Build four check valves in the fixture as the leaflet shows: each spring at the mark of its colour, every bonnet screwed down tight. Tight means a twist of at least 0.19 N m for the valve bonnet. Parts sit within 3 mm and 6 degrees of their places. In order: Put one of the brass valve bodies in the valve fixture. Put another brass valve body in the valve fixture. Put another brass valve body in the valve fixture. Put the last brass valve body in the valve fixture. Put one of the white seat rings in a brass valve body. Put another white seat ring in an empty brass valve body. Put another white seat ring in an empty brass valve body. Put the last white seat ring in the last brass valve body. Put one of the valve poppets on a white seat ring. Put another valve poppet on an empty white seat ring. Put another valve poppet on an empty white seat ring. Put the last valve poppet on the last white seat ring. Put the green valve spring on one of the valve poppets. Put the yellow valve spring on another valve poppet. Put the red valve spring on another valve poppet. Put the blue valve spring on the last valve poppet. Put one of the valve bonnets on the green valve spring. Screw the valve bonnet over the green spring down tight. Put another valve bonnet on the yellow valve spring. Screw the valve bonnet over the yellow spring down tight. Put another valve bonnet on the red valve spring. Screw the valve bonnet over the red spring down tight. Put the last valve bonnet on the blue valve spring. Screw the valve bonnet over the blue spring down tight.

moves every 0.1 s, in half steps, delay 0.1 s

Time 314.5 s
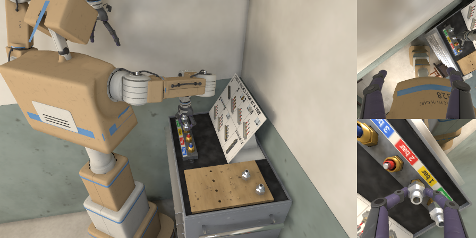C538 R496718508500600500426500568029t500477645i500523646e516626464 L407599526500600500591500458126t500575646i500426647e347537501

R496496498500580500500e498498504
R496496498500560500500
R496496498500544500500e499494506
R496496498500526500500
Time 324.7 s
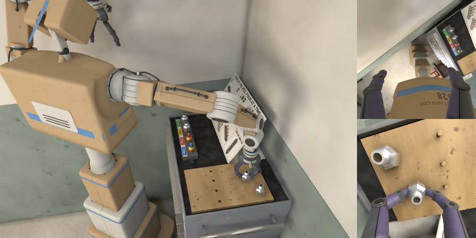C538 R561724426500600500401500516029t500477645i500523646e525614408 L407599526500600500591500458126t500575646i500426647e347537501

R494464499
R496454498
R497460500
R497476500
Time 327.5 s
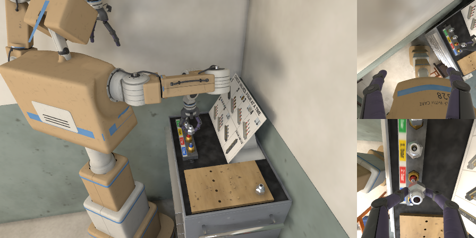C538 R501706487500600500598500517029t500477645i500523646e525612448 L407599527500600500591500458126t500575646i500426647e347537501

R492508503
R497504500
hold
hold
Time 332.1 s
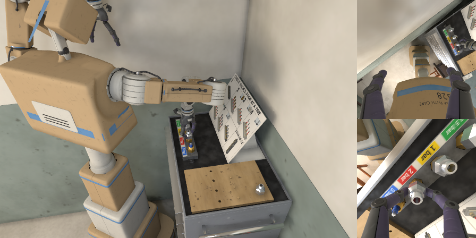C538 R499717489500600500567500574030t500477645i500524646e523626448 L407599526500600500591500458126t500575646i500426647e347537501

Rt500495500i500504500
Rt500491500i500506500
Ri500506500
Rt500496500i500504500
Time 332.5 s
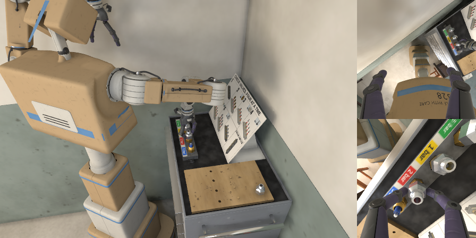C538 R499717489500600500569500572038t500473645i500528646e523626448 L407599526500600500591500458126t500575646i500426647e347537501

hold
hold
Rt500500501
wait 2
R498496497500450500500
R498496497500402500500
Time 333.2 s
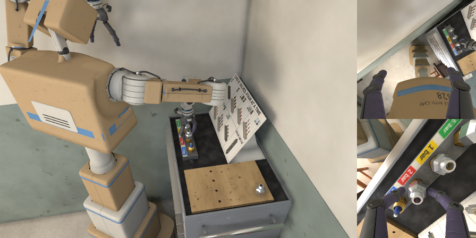C538 R499717489500600500567500574048t500468646i500532646e523626448 L407599526500600500591500458126t500575646i500426647e347537501

R497496500500380500500
R497496500500380500500e502486509
R497496500500378500500
R497496500500376500500
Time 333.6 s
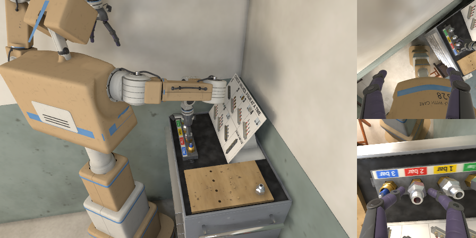C538 R499716489500600500489500599048t500468646i500532646e523624449 L407599526500600500591500458126t500575646i500426647e347537501

R497496500500378500500
R497496500500378500500
R497496500500376500500e500488507
R497496500500376500500
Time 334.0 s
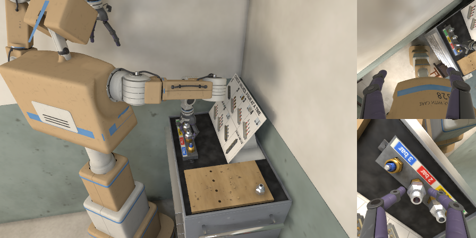C538 R499716489500600500416500555048t500468646i500532646e523622449 L407599526500600500591500458126t500575646i500426647e347537501

R497496500500378500500
R498498497500378500500e500488507
R496498498500378500500
R497496500502378499500
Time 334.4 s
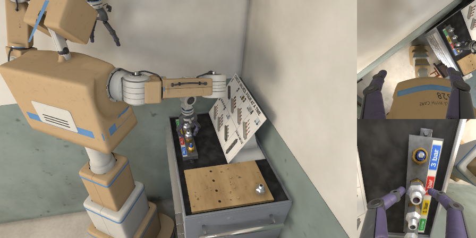C538 R499716489500600500404500471048t500468646i500532646e524620451 L407599526500600500591500458126t500575646i500426647e347537501

R497496500502376499500
R497496500500376500500
R496496498500378500500e498486511
R497496500500378500500
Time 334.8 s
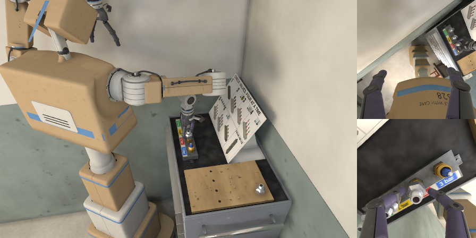C538 R499716489500600500461500408048t500468646i500532646e524618451 L407599526500600500591500458126t500575646i500426647e347537501

R496496498500376500500
R496496498500376500500
R498498497500376500500
R499498498500378500500t500507500i500495501e498482511
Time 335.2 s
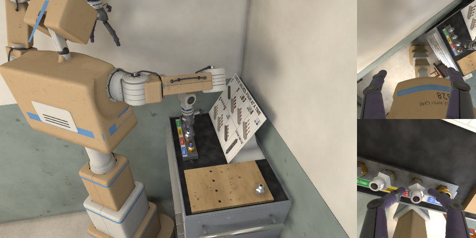C538 R499716489500600500546500411048t500468646i500532646e523616453 L407599526500600500591500458126t500575646i500426647e347537501

R499498498500376500500t500512500i500489501
R497496500500386500500i500488500
R496496498500424500500t500503499i500497499
Rt500509496i500487495
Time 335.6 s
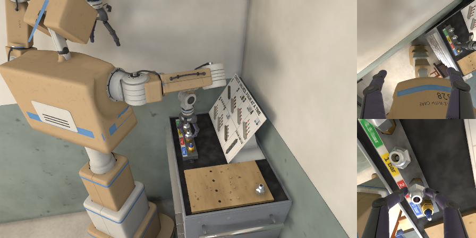C538 R499716489500600499594500466033t500475647i500525647e523613455 L407599527500600500591500458126t500575646i500426647e347536501

R499498498500500500500t500518492i500474489
R497498500500516500500t500524489i500467484
R497496500502556499500t500526488i500464482
R497496500502596499500i500463481
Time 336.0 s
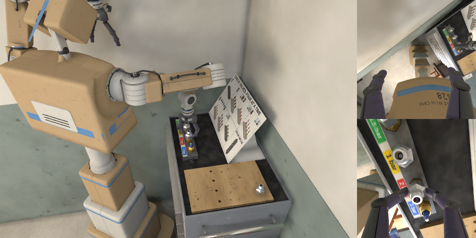C538 R499717489500600499596500471030t500477645i500524646e523613455 L407599526500600500591500458126t500575646i500426647e347536501

R498496497500620500500t500529487i500460479
R498496497500624500500
R499496498500622500500e500506497
R498496497500626500500
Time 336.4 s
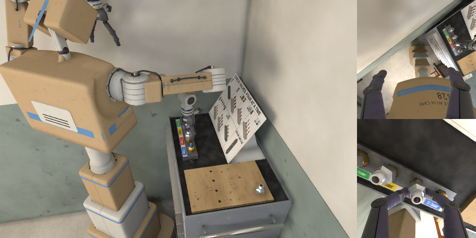C538 R499717489500600500544500410029t500477645i500523646e523615453 L407599527500600500591500458126t500575646i500426647e347536501

R498496497500624500500
R498496497499622498500
R498496497499624498500
R496496498500624500500
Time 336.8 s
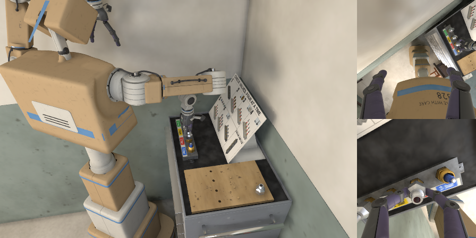C538 R499717489500600500469500405029t500478645i500523646e524617452 L407599527500600500591500458126t500575646i500426647e347537501

R496496498500624500500
R496496498498624501500e498506501
R496496498498624501500
R496496498500624500500
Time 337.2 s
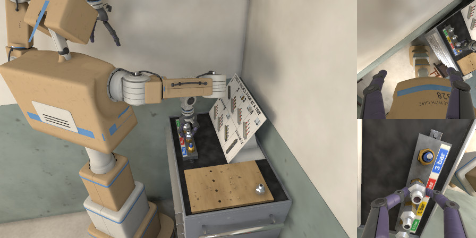C538 R499717489500600500403500474029t500478645i500523646e524620451 L407599526500600500591500458126t500575646i500426647e347537501

R496496498500624500500
R496496498500622500500
R496496498500622500500e498504501
R496496498500624500500
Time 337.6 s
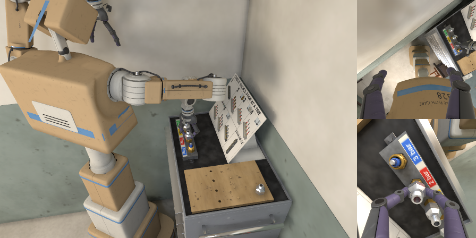C538 R499717489500600500412500548029t500478645i500523646e523622449 L407599526500600500591500458126t500575646i500426647e347537501

R496496498500624500500
R497496500500626500500
R497496500500624500500
R496496498500622500500
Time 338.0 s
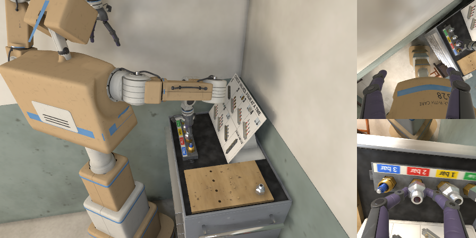C538 R499717489500600500492500600029t500478645i500524646e523624449 L407599526500600500591500458126t500575646i500426647e347537501

R496496498500624500500
R497496500500616500500t500522491i500468486e498504501
R497494500500574500500t500508498i500488497
Rt500499500i500501500
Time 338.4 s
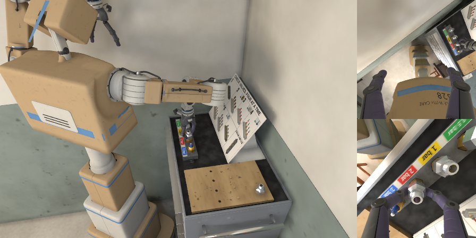C538 R499717489500600500563500578029t500478645i500524646e523626448 L407599526500600500591500458126t500575646i500426647e347537501

Rt500497500i500503500
R497494500500500500500t500496500i500505500
Rt500492500i500507500
R496496498
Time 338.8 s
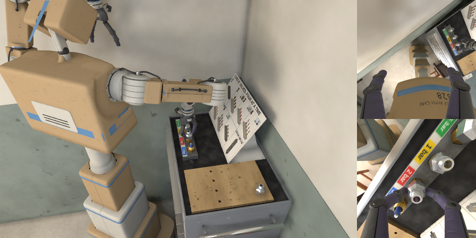C538 R499716489500600500572500569038t500473646i500528646e523626448 L407599526500600500591500458126t500575646i500426647e347537501

Ri500503500
R496498498500490500500
R497498500500450500500
R497498500500410500500
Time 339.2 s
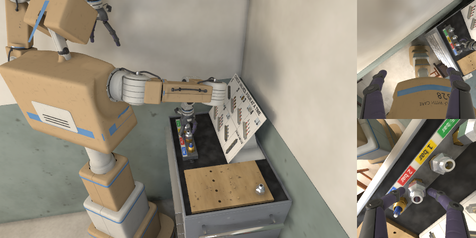C538 R499717489500600500568500573048t500467646i500532646e523626448 L407599526500600500591500458126t500575646i500426647e348537501

R497496500500388500500
R496496498502386499500
R496496498502386499500e500488507
R498498497500386500500
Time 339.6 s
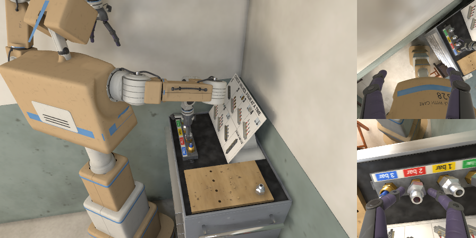C538 R499717489500600500497500600048t500467646i500532646e523625448 L407599527500600500591500458126t500575646i500426647e348537501

R497496500500384500500
R497496500500382500500
R497498500500384500500
R497498500500386500500e500488510
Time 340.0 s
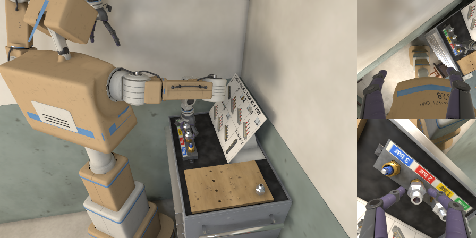C538 R499717489500600500424500565048t500467646i500532646e523623449 L407599526500600500591500458126t500575646i500426647e347537501

R497496500502386499500
R496496498502384499500
R498496497500386500500
R498496497499386498500
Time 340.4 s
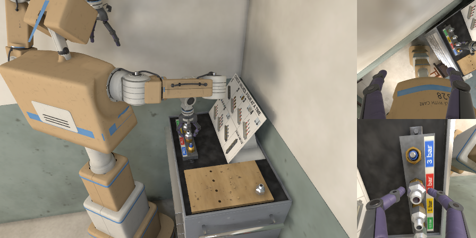C538 R499717489500600500401500489048t500467646i500532646e524621450 L407599526500600500591500458126t500575646i500426647e347537501

R497496500500386500500e500486510
R497498500500386500500
R497496500502382499500
R496496498502386499500
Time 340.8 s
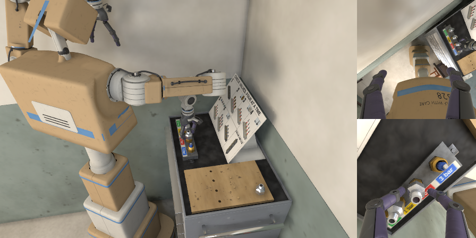C538 R499717489500600500440500420048t500467646i500532646e524618451 L407599527500600500591500458126t500575646i500426647e347537501

R497496500500386500500
R497498500500386500500e498486511
R497498500500386500500
R496496498500386500500
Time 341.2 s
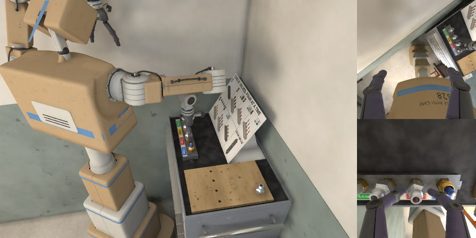C538 R499717489500600500518500402048t500467646i500532646e523616453 L407599526500600500591500458126t500575646i500426647e347537501

R496496498500384500500
R497496500502386499500t500506500i500494500
R497496500502384499500t500511500i500489500
R499496498500396500500t500511500i500489500e499486508
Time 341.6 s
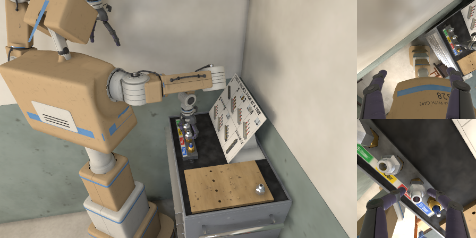C538 R499717489500600500585500447043t500470646i500529646e523614454 L407599526500600500591500458126t500575646i500426647e347537501

R496498498500434500500t500503499i500494499
R497498500500476500500t500512495i500481493
R497498500500502500500t500523490i500466484
R497498500500520500500t500528488i500460479
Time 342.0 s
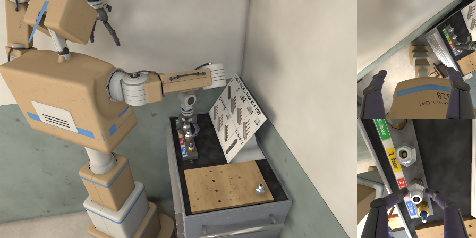C538 R499717489500600500599500483031t500476645i500523646e523613455 L407599526500600500591500458126t500575646i500426647e348537501

R496496498500556500500
R496496498500592500500t500528487i500460479
R496498498500610500500
R496496498500614500500
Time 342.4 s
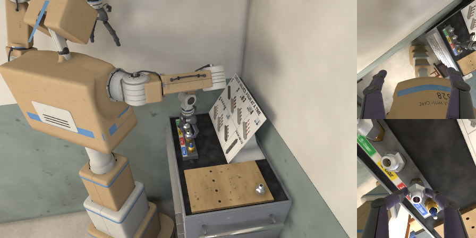C538 R499717489500600500581500441029t500477645i500523645e523614454 L407599526500600500591500458126t500575646i500426647e347537501

R499496498500616500500e501508494
R499498498500616500500
R498496497500614500500
R498496497499616498500
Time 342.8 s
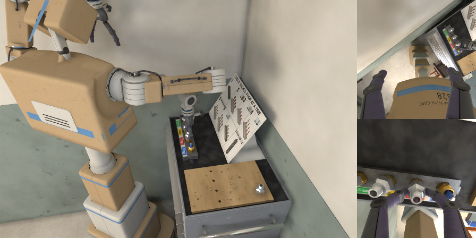C538 R499717489499600500511500401029t500477645i500523645e523616453 L407599527500600500591500458126t500575646i500426647e347537501

R498498497499614498500
R498498497500616500500e499508498
R498496497500614500500
R498496497500614500500
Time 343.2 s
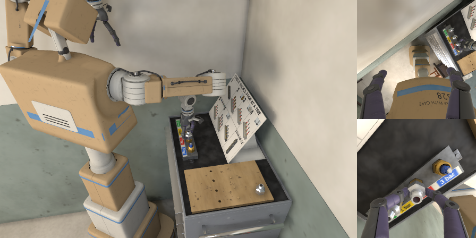C538 R499717489500600500435500424029t500477645i500523645e524619451 L407599527500600500591500458126t500575646i500426647e347537501

R498498497500614500500
R498498497500616500500
R496496498500614500500e498506501
R496496498498616501500
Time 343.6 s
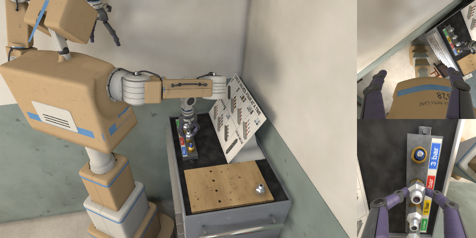C538 R499717489500600501400500495029t500477645i500523645e524621450 L407599526500600500591500458126t500575646i500426647e347537501

R496498498498614501500
R498498497500616500500
R496496498499614498500
R496498498500614500500
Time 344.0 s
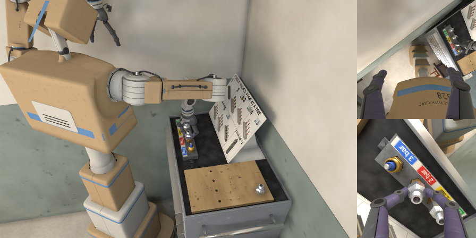C538 R499717489500600500428500569029t500477645i500523645e523623449 L407599526500600500591500458126t500575646i500426647e347537501

R496498498500616500500e499506498
R496496498500614500500
R496496498500614500500
R496496498500614500500
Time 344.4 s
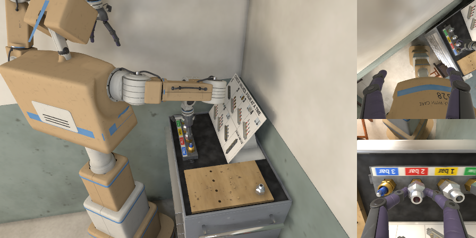C538 R499717489500600500501500600029t500477645i500523645e523625448 L407599526500600500591500458126t500575646i500426647e347537501

R496496498500616500500
R496496498500606500500t500520492i500470487e498504501
R496496498500566500500t500506499i500491498
R496494498500524500500t500499500i500501500
